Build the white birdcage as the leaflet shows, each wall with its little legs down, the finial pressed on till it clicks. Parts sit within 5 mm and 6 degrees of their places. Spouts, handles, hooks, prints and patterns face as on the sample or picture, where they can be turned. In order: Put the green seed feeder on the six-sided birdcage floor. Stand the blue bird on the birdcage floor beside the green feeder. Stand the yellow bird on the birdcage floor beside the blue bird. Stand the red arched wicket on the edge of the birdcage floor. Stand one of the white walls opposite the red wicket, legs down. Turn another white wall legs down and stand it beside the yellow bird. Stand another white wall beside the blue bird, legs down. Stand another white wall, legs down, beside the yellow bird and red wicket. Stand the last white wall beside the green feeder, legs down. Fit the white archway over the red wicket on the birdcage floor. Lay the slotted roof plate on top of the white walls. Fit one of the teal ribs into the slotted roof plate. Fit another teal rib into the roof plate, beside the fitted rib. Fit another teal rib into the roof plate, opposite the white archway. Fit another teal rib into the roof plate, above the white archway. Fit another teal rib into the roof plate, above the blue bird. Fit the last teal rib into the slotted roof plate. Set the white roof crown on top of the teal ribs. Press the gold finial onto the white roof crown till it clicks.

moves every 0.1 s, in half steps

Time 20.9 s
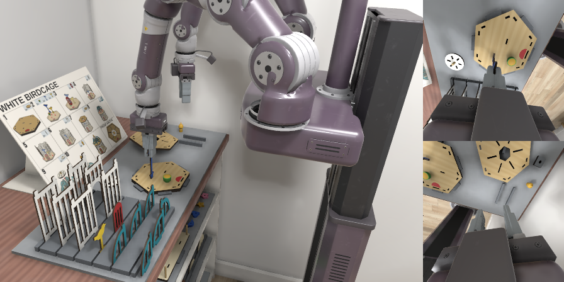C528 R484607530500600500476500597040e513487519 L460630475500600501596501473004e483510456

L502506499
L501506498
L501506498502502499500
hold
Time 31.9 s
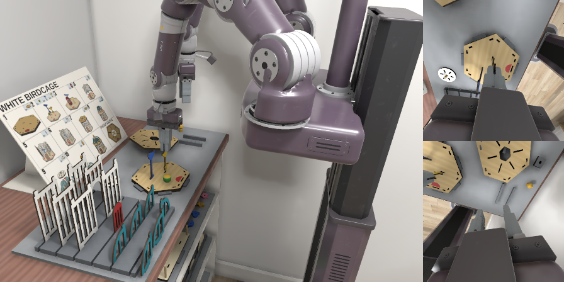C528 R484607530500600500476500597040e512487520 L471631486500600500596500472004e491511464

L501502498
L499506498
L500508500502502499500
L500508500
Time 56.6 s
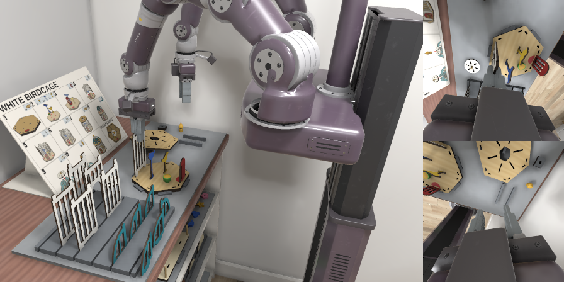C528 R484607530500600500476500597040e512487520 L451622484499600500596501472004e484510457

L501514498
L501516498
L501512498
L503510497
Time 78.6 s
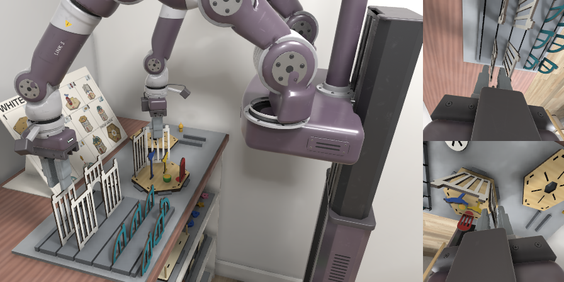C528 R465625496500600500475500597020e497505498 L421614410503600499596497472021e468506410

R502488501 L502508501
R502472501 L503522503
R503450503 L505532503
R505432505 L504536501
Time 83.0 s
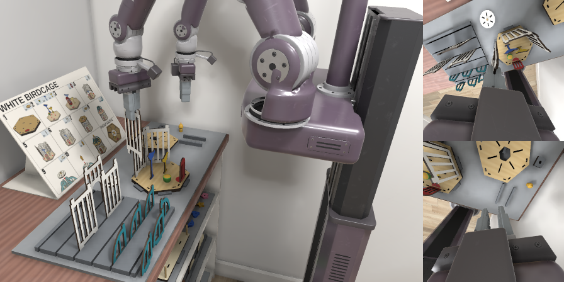C528 R484607530500600500476500597020e514488519 L452598464500600499572500569004e490488440

L504578499
L502572501
L504566501
L507548502
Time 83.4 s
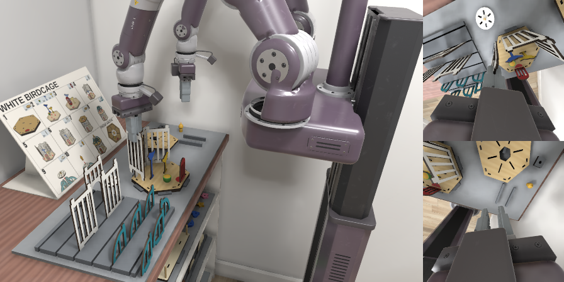C528 R484607530500600500476500597020e514487519 L452614465500600500572500569004e484499444

L512528505
L513512509
L513506509
hold
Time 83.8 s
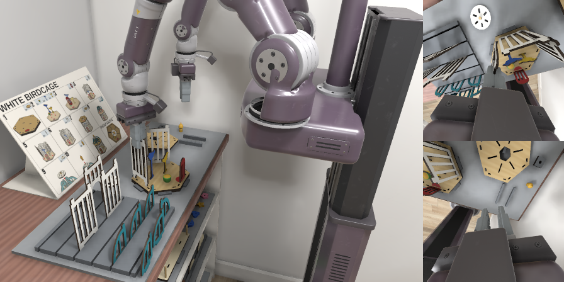C528 R484607530500600500476500597020e514487519 L454618466500600500572500569004e484501446

hold
hold
hold
hold
L504502499
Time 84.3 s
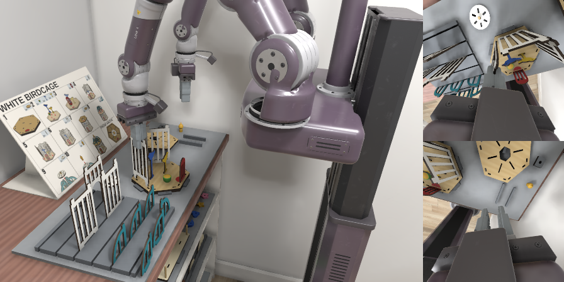C528 R484607530500600500476500597020e514488519 L455618467500600500572500569004e484502447

L506506500502498501500
L504508501
L504506501
L504506499
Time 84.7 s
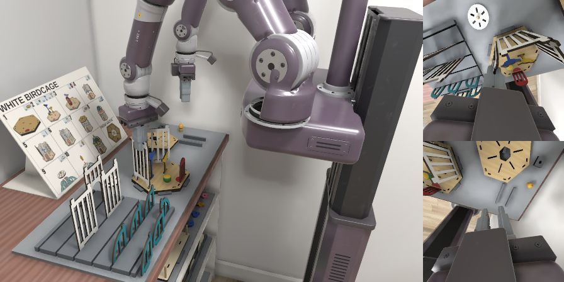C528 R484607530500600500476500597020e514488519 L455620467499600501572500570004e484503447

L502506499
L501504498
L501506498
hold
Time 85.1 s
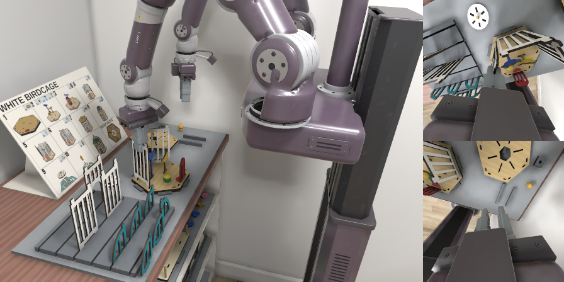C528 R484607530500600500476500597020e514488519 L455621467499600501572500570004e484503447

hold
L502500499
hold
hold
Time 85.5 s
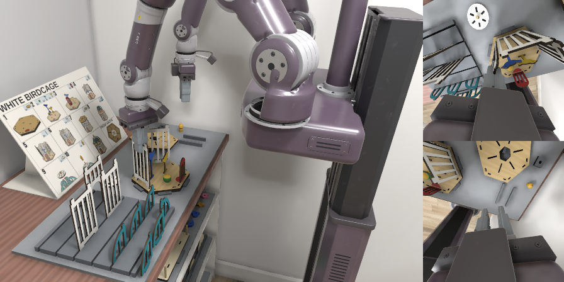C528 R484607530500600500476500597020e514488519 L455622467499600501572500570004e484504447

L502506499
L502512499
L501516498
L501516498
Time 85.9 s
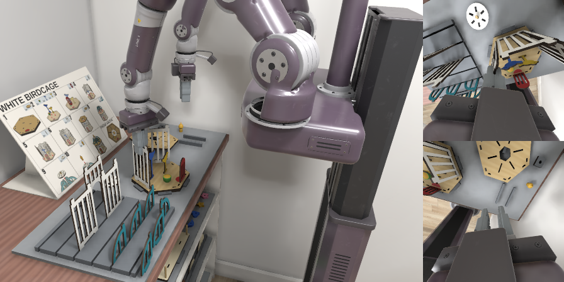C528 R484607530500600500476500597020e514488519 L455623467499600501572500570004e483505448

hold
hold
L502506499
L502500499
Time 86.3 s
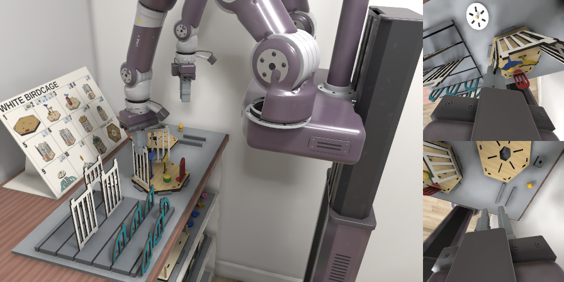C528 R484607530500600500476500597020e514488519 L455623467499600501572500570004e483505448

hold
hold
hold
hold
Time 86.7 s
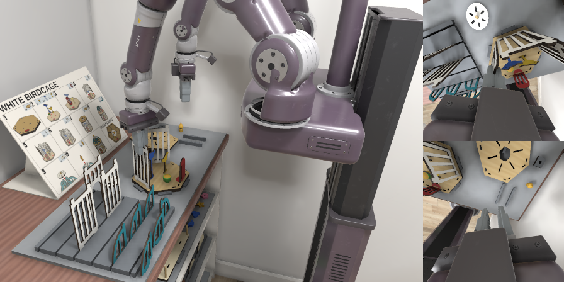C528 R484607530500600500476500597020e514488519 L455623467499600501572500570004e483505448

L501500498500500500517
hold
hold
L502498499
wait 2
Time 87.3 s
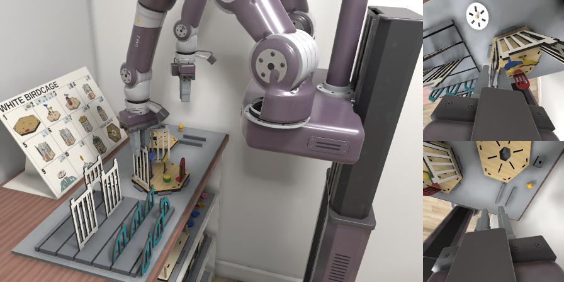C528 R484607530500600500476500597020e514487519 L455624467499600500572500570021e483505448

L502486499
L501472498
L499452496500504500500
L497436488500510500500
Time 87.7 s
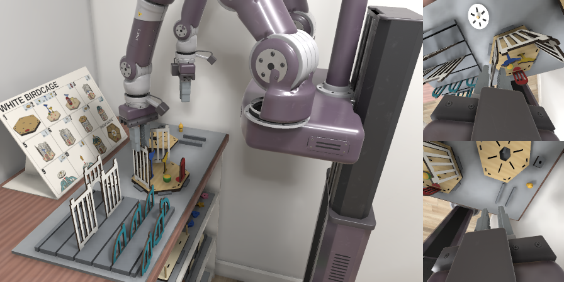C528 R484607530500600500476500597020e514488519 L455618467499600501573500569021e485501446

L490434470500528500500
L478444450499548498500
L469468432501564498500
L464492421501576496500
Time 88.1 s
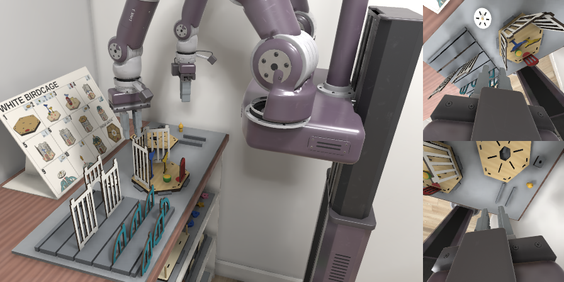C528 R484607530500600500476500597020e514488519 L451606457500600501591499541021e486492437

L462508417499582496500
L463514419499580498500
L471520431500566500500
L479526448498550501500
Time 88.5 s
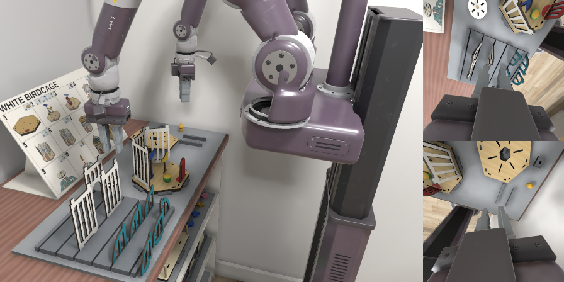C528 R484607530500600500476500597020e514488519 L443609440503600501599497485021e479495428

L490530470498530501500
L497526488
L501514498
hold
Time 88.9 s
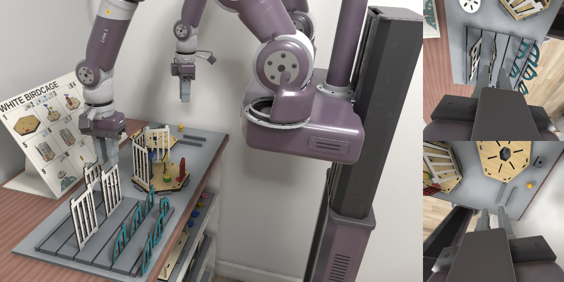C528 R484607530500600500476500597020e514487519 L441615436503600499596497472021e476499427

hold
hold
L499510498
L499522498501500502500
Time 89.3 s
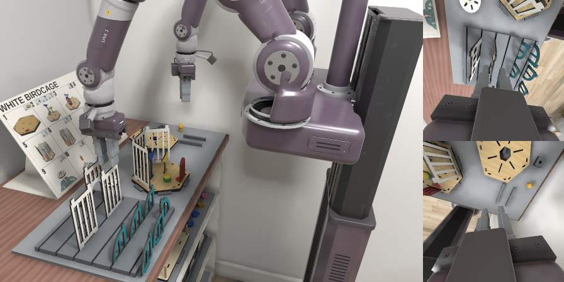C528 R484607530500600500476500597020e514487519 L441616436503600499596497473021e476500427

L499530498
L501536498
L503532497
L503524497
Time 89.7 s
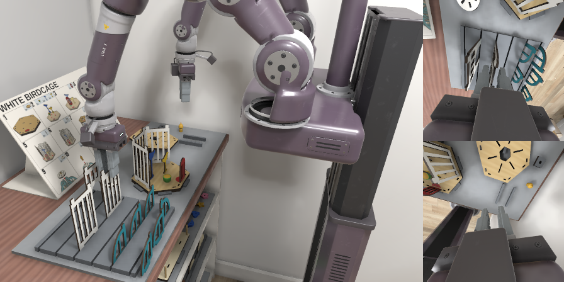C528 R484607530500600500476500597020e514487519 L441623436502600500596498473021e473506427

L504512499
hold
L502498499
L502498499498500501480
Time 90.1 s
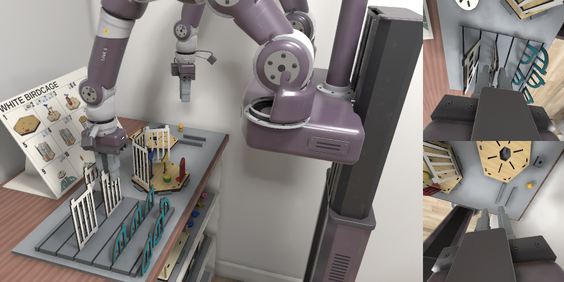C528 R484607530500600500476500597020e514487519 L441625436502600500596498473021e472507428

hold
hold
hold
hold
hold
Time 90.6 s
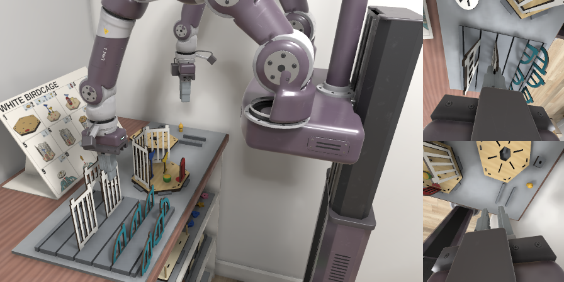C528 R484607530500600500476500597020e514487519 L441625436502600499596498473004e472507428

L502486499
L500470500
L502446499
R502496499 L502424499
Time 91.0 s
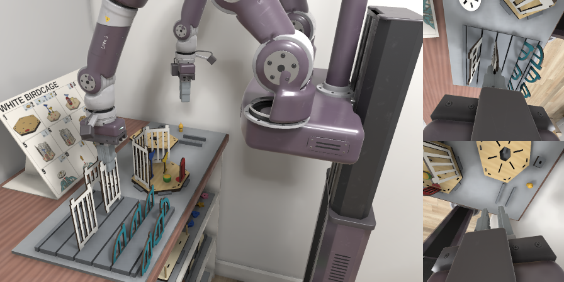C528 R484607530500600500476500597020e514487519 L441616436502600499596498473004e475502427

R497490497502498508500 L502408499
R490482493506496515500 L502402499
R482472488509494525500 L502402499
R473464485510492530500 L502404499502502501500
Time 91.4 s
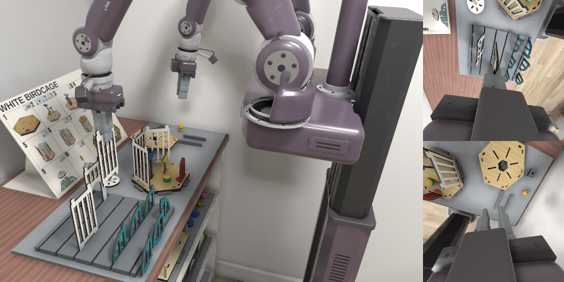C528 R481603528486599505473492596020e518484516 L441595436501600499596499472004e484488425

R472460483511492532500 L503422503505502511500
R470460483510492535500 L504446507506502521500
R470460483510492535500 L508472512508504529500
R472458483510492535500e524484483 L510490514511504532500
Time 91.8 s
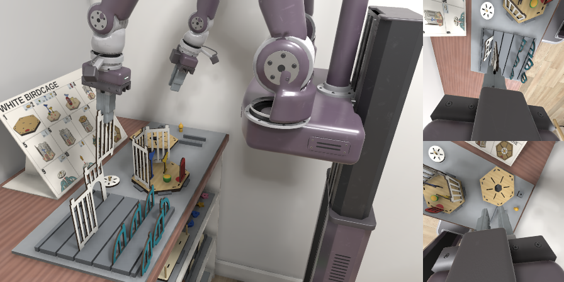C528 R474594525461591511471477593020e525479511 L442586438484599505594517470004e495478422

R474458480508492535500e520486484 L510498514512504534500
R474460480507492533500e518490489 L510498514512506534500
R478468481502486531500 L510498514512506534500
R484476481495476526500 L512498513512504534500
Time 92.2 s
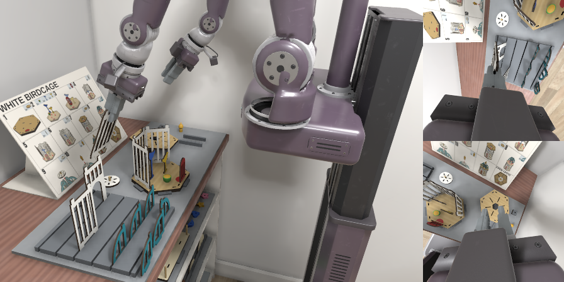C528 R468587521439579509470467589020e529477509 L444586441459590514585543470004e503476421

R495486481489470520500 L513498517513506534500
R501494481485468514500 L514496521519508530500
R503500481485468513500 L515496523526510518500
R505500480484466511500 L516498527531514506500
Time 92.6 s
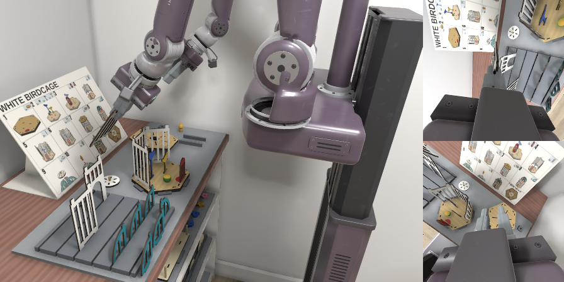C528 R468585516431571485452472583020e528478516 L447585446445578530574562473004e506477420

R507500481484466511500 L518502528532518497500
R507500481484466511500 L518500526533518493500
R507500481485468513500 L517498524532518489500
R508500483485468514500 L517498522532518487500
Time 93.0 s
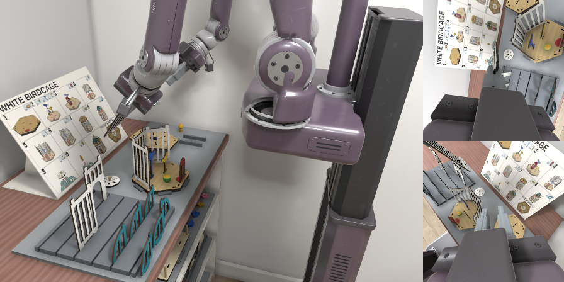C528 R469585512432562460435476572020e524482525 L450585452456571555574563479004e498479417

R510500483485468514500 L517498522532518487500
R509498481483468515500 L517498522532518487500
R509498481483468515500 L516498520532518487500
R510496483484470517500 L516496520529518486500
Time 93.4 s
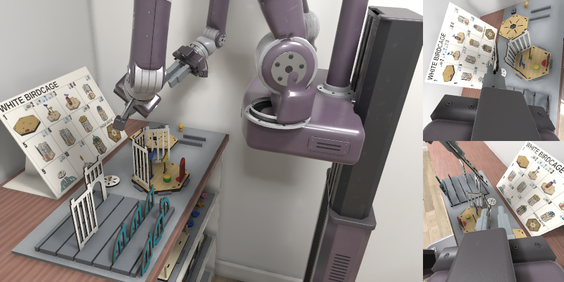C528 R471585509439548437422476558020e520489534 L454585457472559576578560483004e489484412

R508496483484472517500 L518496520529520486500
R510496485483472519500 L518496520529520486500
R510496485483472519500 L518496520529518486500
R510496485483472519500 L518494520529518486500
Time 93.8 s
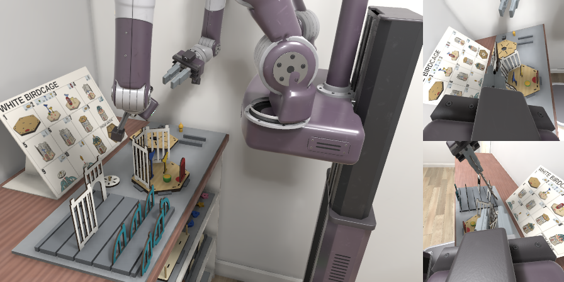C528 R472584505449530420415471544020e516499541 L458584462490543590582554483004e480492410

R512496484483474519500 L517494518529520486500
R512496484481474520500 L517494518527520486500
R510496485481474520500 L519494517527520486500
R511496487481476520500 L519494517527522484500
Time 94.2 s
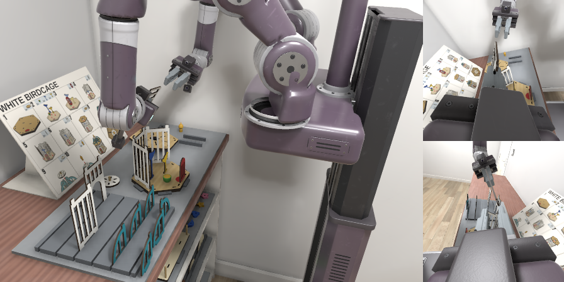C528 R474584502463511408412463531020e511510545 L461583466509523597585548481004e472502409

R511496487483478519500 L519494516527522484500
R509498489486482516500 L518494514527520484500
R509498493492490508500 L518494512523518487500
L515494510520514490500
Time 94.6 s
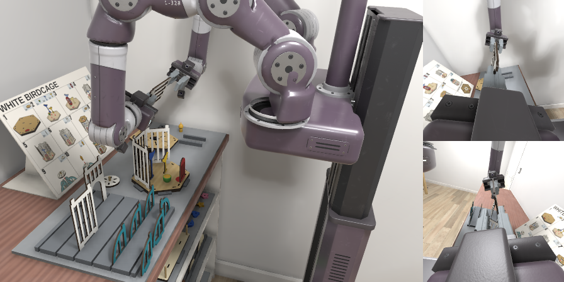C528 R476584501472500404413458525020e507518545 L465582469525504597587543476004e467513412

L510496506510508493500
hold
hold
hold
hold
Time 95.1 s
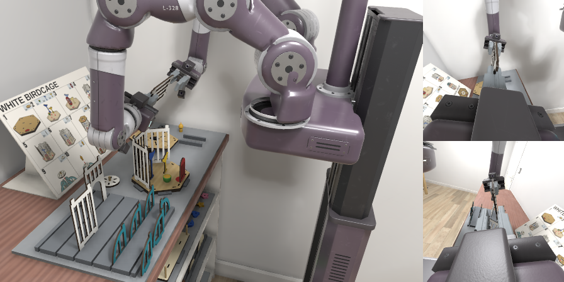C528 R476584501472500404413458525020e507517545 L465582470527500596587542475004e465516413

R499498498
R499498496
hold
hold
hold
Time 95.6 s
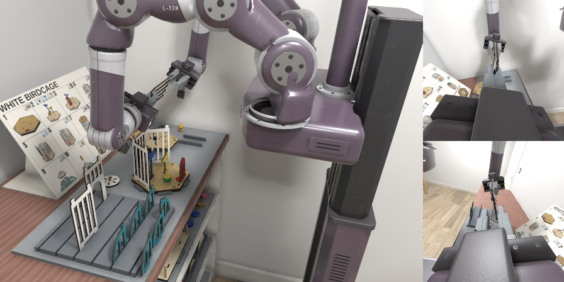C528 R476584500472500404413458525020e507517545 L465582470527500596587542475004e466516413

R500498492
R496496485499500498500
R493494475497500497500
R491494467
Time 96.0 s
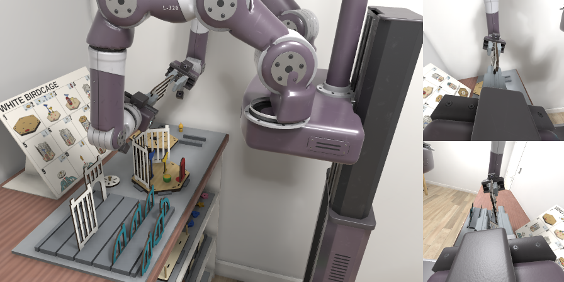C528 R474583497472500404412459525020e506517543 L465582470527500596587542475004e466516413

R490496465
R493498467
R494498472
R497498480
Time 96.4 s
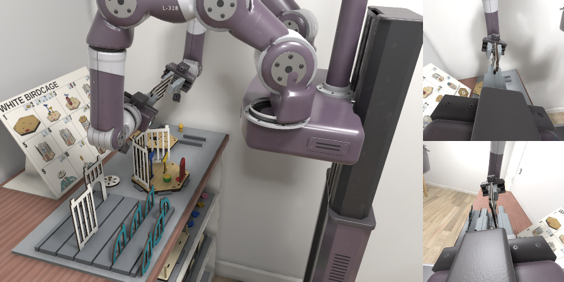C528 R472583490472499404412460526020e503517538 L465582470527500596587542475004e466516413

hold
hold
R502500499500500500480
hold
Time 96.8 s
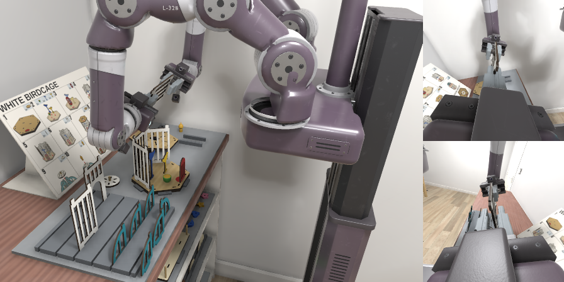C528 R472583489472499404412460526009e502517537 L465582470527500596587542475004e466516413

hold
hold
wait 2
L502498499502500501517
hold
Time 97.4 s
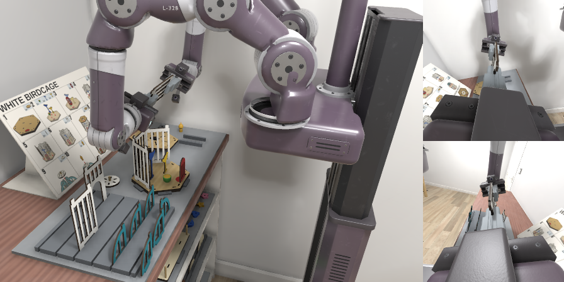C528 R472583489472499404412460526003e502517537 L465582470527500596587542475005e465516413

L502498499500500500500
hold
hold
hold
R507498510 L499498488
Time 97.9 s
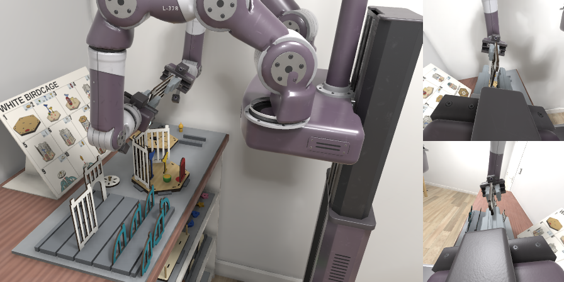C528 R472583489472499404412460526003e502517537 L465582470527500596587542475021e465516413

R509498525 L495498474
R511498540504502501500 L488500458497498503500
R514500550509504504500 L486500450491494507500
R509502541521510509500 L485500461485488514500
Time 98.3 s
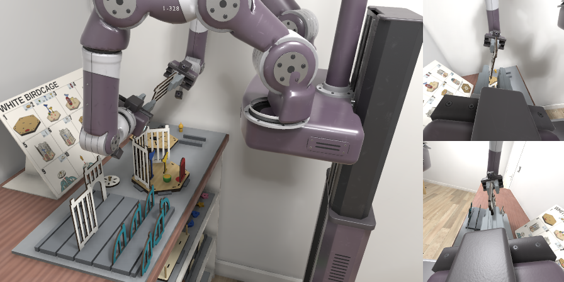C528 R474583498471502404413458526003e506516543 L462582462525504597587543476021e466515406

R501502527530514512500 L485502477479482520500
R497502518535516513500 L488504487475480523500
R494502514535518513500 L489504489475482522500
R492502515535516513500 L487502489473482522500
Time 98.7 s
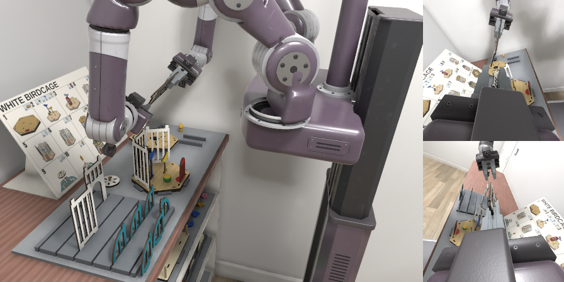C528 R473584502458521412421444524003e512505542 L459584458509523597582553480021e471504403

R492500515537516513500 L487502489473482522500
R494500514538516510500 L489504489473482522500
R495500514538514510500 L489502489471482523500
R496500516538512508500 L489502489470484521500
